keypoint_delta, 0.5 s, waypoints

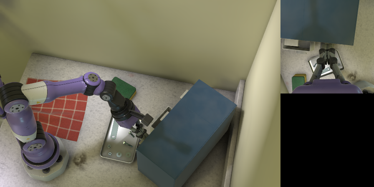R -18 1200 495, 44 86 -27, -53 0 -85, 0. Camera 2280, -2 88 47, 100 2 0

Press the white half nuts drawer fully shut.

R503500498500499499500499499
